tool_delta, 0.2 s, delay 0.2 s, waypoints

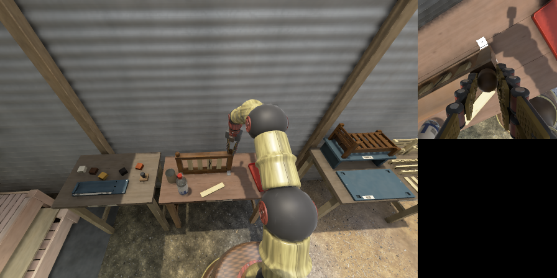R 145 844 685, 0 100 0, 92 0 -40, 26. Camera 1082, 0 73 68, 100 0 0

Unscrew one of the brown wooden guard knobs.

R499500495501500474490
